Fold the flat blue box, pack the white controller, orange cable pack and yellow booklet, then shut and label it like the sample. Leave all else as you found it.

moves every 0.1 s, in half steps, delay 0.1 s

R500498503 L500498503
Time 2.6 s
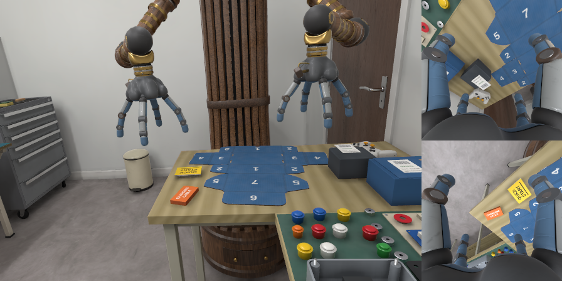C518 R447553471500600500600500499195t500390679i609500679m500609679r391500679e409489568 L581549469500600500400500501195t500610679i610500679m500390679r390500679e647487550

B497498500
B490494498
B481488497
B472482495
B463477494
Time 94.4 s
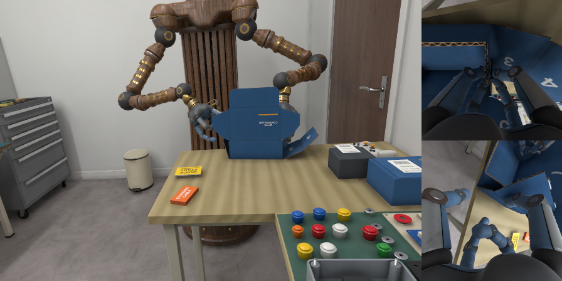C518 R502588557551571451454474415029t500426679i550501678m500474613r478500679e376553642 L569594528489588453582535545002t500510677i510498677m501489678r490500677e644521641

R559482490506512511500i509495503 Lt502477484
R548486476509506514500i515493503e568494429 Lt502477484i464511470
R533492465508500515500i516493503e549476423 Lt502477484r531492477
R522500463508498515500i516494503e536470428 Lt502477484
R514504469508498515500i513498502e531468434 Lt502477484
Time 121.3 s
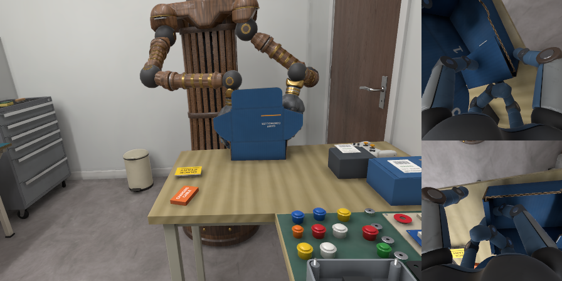C518 R518595542496600500553502415032t500420679i517500678m500472607r481501679e426516586 L571587536472591471489527596030t500575679i545492676m500525614r477500679e636538650

L494502500503494479500i506511503r502501499
Li515511503
L500498503499502502500i516510503r501501500
L506494502497506516500i515505502
L509488502496510526500i510497501r499500500e505508536
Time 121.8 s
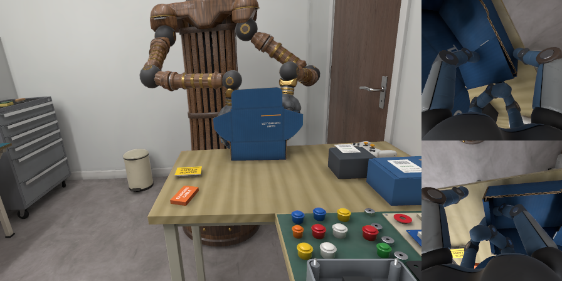C518 R518595542496600500553502415032t500420679i517500678m501472607r481501679e426516586 L571587536480594472489527596030t500575679i558508680m500525614r478501679e636536645

L510484501494512532500i500489499e504510541
L513484501492514533500i490489498
L511486502492514536500i488492498r501499500
L510486501494512534500
L508488499495510527500i495497499r503499499
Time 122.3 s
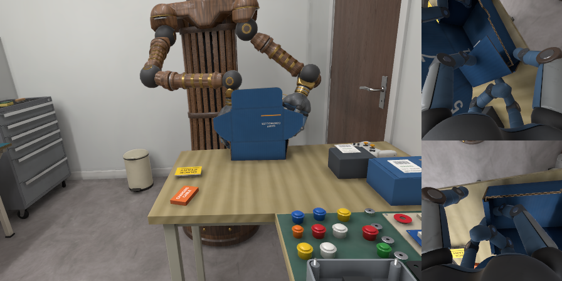C518 R518595542496600500553502415032t500420679i517500678m500472607r481501679e426516586 L573583536449581470492530595030t500575679i555496679m500525614r477500679e636539656

L503492500496508520500i495496498r504499499
L502494501496504510500i495495498r505499498
Li496496498
Lr503501499
Lr501502499
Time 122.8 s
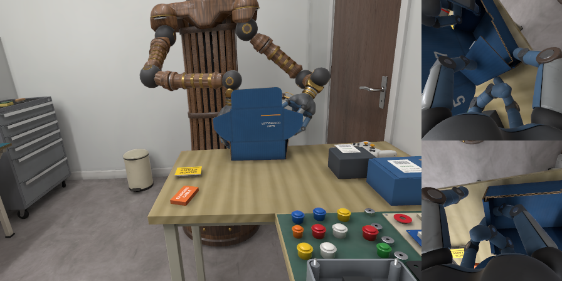C518 R517595542496600500553502415032t500420679i517500678m500472607r481501679e426516586 L574581536438573471492532595030t500575679i548489676m500525614r480499678e634542659

Lr498503500
Li499500500r496503500
Lr495502501
L496500502r497500501
Lr500498501
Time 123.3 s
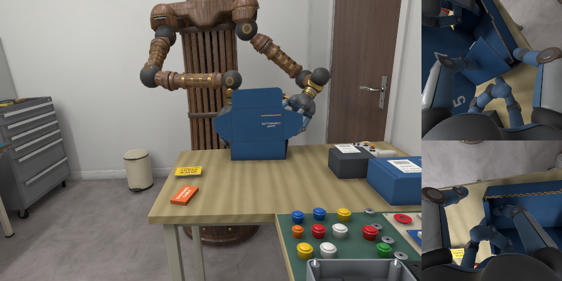C518 R518595542496600500553502415032t500420679i517500678m500472607r481501679e426516586 L574581536439573471492532595030t500575679i547489676m500525614r476502679e634543659

L499500502r502498500
hold
hold
hold
Li493508502r507499500
Li493510502
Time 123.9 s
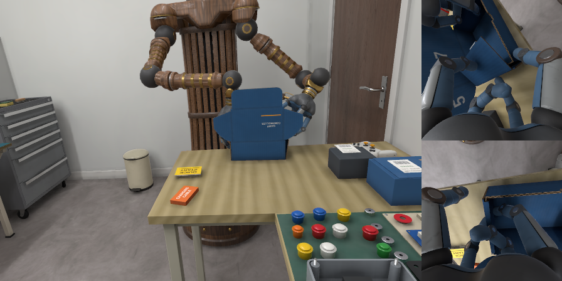C518 R518595542496600500553502415032t500420679i517500678m500472607r481501679e426516586 L574582536439573471492532595030t500575679i547489676m500525614r477500679e633543659

Lr507499500
Lr508500499
Lr508500498
Li498502500r507501496
Li497504501r500501498
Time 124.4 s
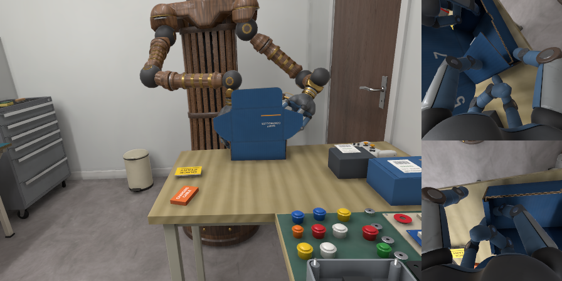C518 R518595542496600500553502415032t500420679i517500678m500472607r481501679e426516586 L574582536439573471492532595030t500575679i540499678m500525614r487499679e633543659

Li496505501r493502501
Lr493501501
Li498503500r495500501
Lr499499500
Lr501499500
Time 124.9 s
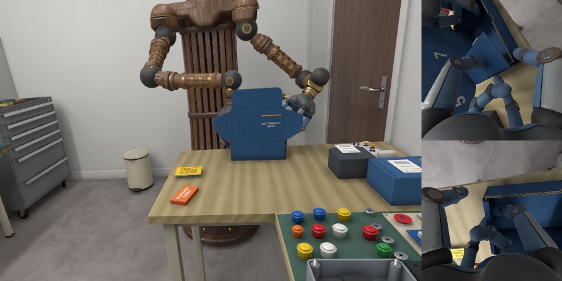C518 R518595542496600500553502415032t500420679i517500678m500472607r481501679e426516586 L574582536439573471492532595030t500575679i537503679m500525614r482501679e633543659

Li493497501
Li493495501
hold
hold
hold
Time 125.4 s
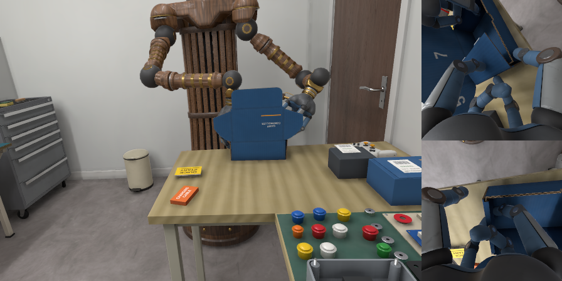C518 R518595542496600500553502415032t500420679i517500678m500472607r481501679e426516586 L574582536439573471492532595030t500575679i531498680m500525614r482500679e633543659

hold
Lr501500501
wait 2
Li498499500r501500500
Li497498500r501500499
Li496498500r500500498
Li496498500r499500498
Li493503500
Li493507500r499500501
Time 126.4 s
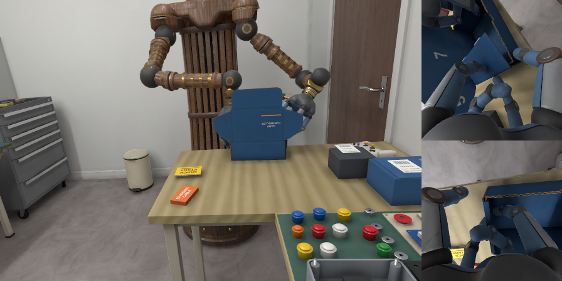C518 R518595542496600500553502415032t500420679i517500678m500472607r481501679e426516586 L574582536439573471492532595030t500575679i527496681m500525614r483500678e633543659

Li493511500r500500501
Li492511499r501500501
Li490508497r501500501
Li486502493r501500501
Li488495494
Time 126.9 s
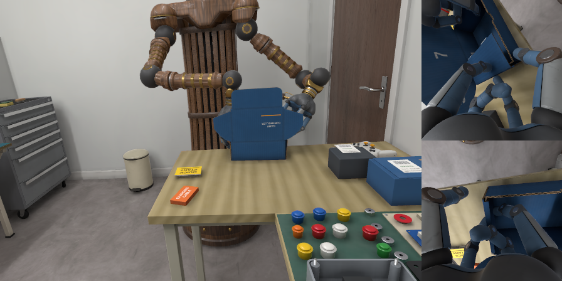C518 R518595542496600500553502415032t500420679i517500678m500472607r481501679e426516586 L574581536438573471492532595030t500575679i519507681m500525614r483500679e633543659

Li493489496r502500500
Li499489497
Li505489499r501500498
Li508494501r499500499
Li513501505r497500499
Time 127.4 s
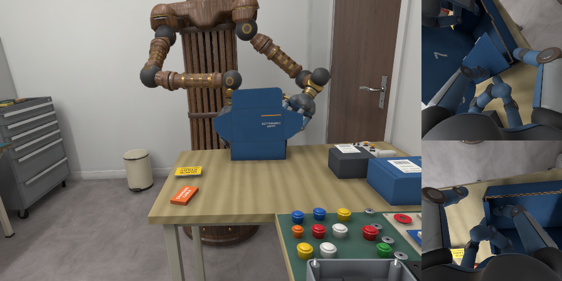C518 R518595542496600500553502415032t500420679i517500678m500472607r481501679e426516586 L574582536439573471492532595030t500575679i514492676m500525614r484500679e633543659

Li511511506r498500500
Li505511504
Li496511501r501500501
Li493511499
Li491508498
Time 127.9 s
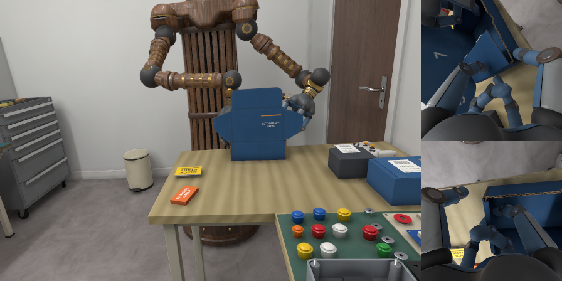C518 R518595542496600500553502415032t500420679i517500678m500472607r481501679e426516586 L574582536439573471492532595030t500575679i523503682m500525614r482500679e633543659

L496500502501500496500i487503495
L496500502504498490500i487495493
L494500500506498484500i493489496
L493502499506498478500i499489498r500501499e519472472
L492502501505496476500i504489499
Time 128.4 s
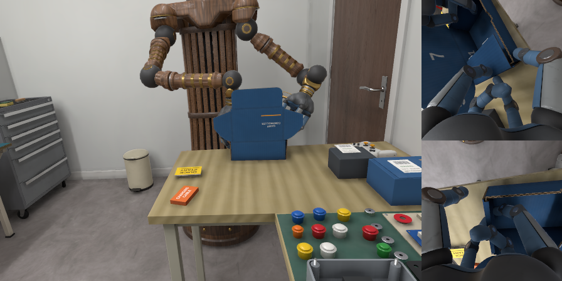C518 R518595542496600500553502415032t500420679i517500678m500472607r481501679e426516586 L573582536445579472494529595030t500575679i512499677m500525614r483499679e635540657

L492502501507496477500i507493500r500502498
L493504499508496478500i509500502r500502499
L493506499507494477500i511509505r500501500
L492508501507494477500i505511504r500499501
L492508501508494478500i496511501
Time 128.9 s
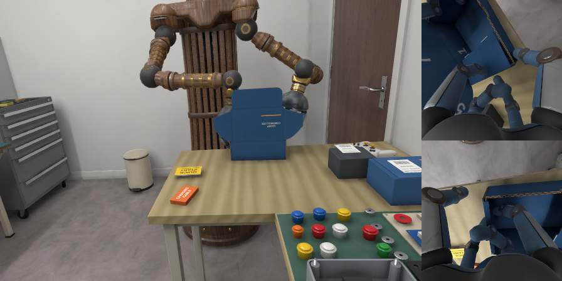C518 R518595542496600500553502415032t500420679i517500678m500472607r481501679e426516586 L572583536465590476495524597030t500575679i524496680m500525614r483501678e639533649

L493508499508492478500i493511499
L493512499511494478500i493509499
L493514499511496478500i491504497e493472444
L493516499511496478500i489497496r501500501e491474444
L496516499511496478500i489490494e486478446
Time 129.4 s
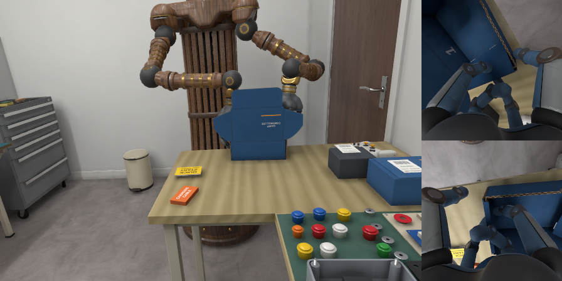C518 R518595542496600500553502415032t500420679i517500678m501472607r481501679e426516586 L571586535484597484494515599030t500575679i518507680m500525614r482500679e638527636

L497516500511494478500i492489495r502500500e482482445
L498514499510494477500i497489497r501500499e481480446
L500516497510496477500i501489498r501500498
L501516496510498479500i503489500
L501514496509498481500i503492501r502501497
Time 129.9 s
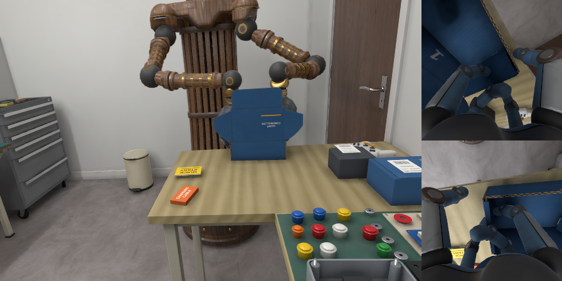C518 R517595542496600500553502415032t500420679i517500678m501472607r481502679e426516586 L571590536504600494492507599030t500575679i517497677m500525614r482500679e634522622

L501510498506498484500i500497502r502501498
Li493504500r501501499
Li493510500r501501501
hold
L503504503501498498500
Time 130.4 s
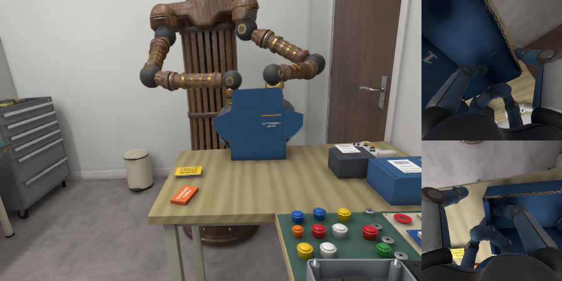C518 R518595542496600500553502415032t500420679i517500678m501472607r481502679e426516586 L571591535512599497492504600030t500575679i521499682m500525614r482501678e631520616

L503502503i496500497r501498501
Li496499497
Lt500495500i485499492r515499492
hold
Lt500495500r515501491
Lt500491500r515502492
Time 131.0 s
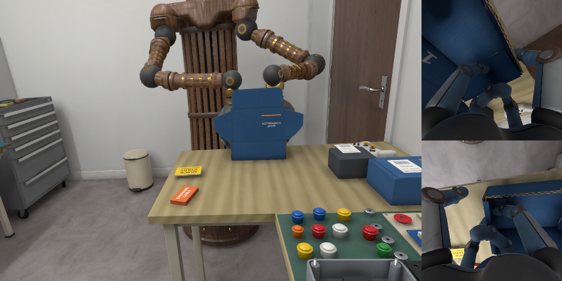C518 R518595542496600500553502415032t500420679i517500678m501472607r481502679e426516586 L571592535513599498491503600028t500573679i521500681m500525614r485499678e630520616

Lt500488499
Lt500485499
Lt500484497i485501492
Lt500484497r514504492
hold
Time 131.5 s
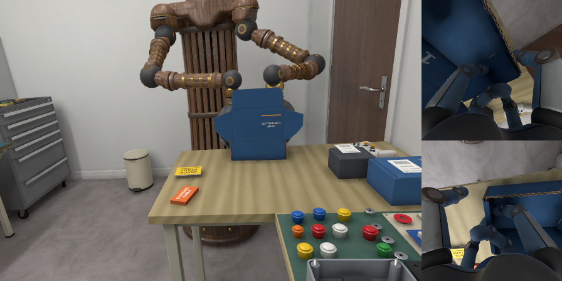C518 R518595542496600500553502415032t500420679i517500678m501472607r481502679e426516586 L571592536513599498491503600023t500568679i521498681m500525614r486496678e631520616

hold
L502498501498492499500
L502498504496484499500
L502498507496474499500
L499500510496466499500
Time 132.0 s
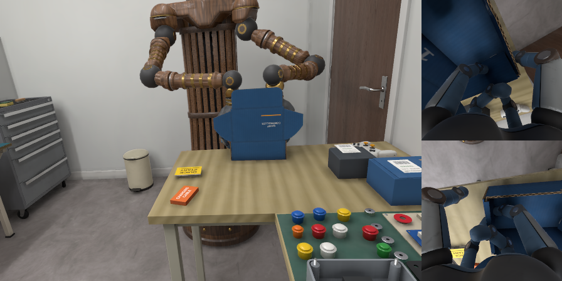C518 R518595542496600500553502415032t500420679i517500678m501472607r481502679e426516586 L572591536513599497484505599021t500566678i523497681m500525614r488496677e631521617

L501500511494462498500e492518506
L501500511494462498500e493518508
L501500511496460499500e491522508
L501500511496460499500
L499502510494464498500
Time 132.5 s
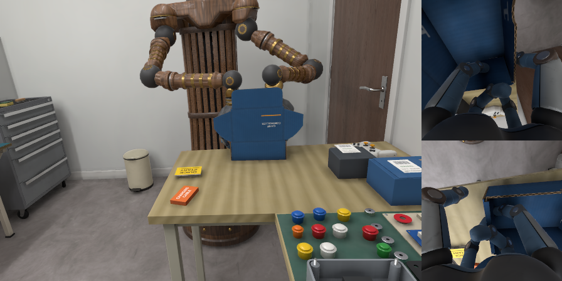C518 R518595542496600500553502415032t500420679i517500678m501472607r481502679e426516586 L572591539515599497454510588018t500563678i523503681m500525614r490494676e629526620

L499504510494468498500t500511502
L499506507496472499500t500518502i483496492r507509496e495508503
L499508507497478497500t500520501i484494492e500498497
L499506507498486499500t500507500i486492493r507510496e500498497
Lt500494500i487492494
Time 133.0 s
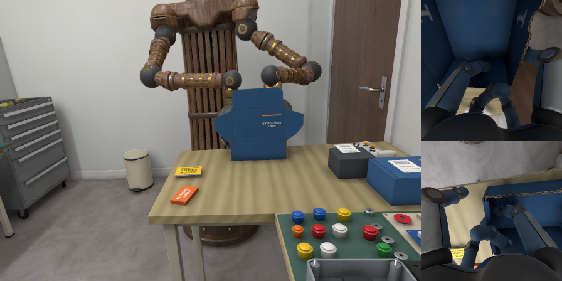C518 R518595542496600500553502415032t500420679i518500679m501472607r481502679e426516586 L572592541517599497436514575037t500582680i521506680m500525614r491493676e629529622

Lt500489500i488491495r506511497
hold
Lt500494499i493494500r514507491
Lt500490498i485493492r514510491
Lt500490498i485492492
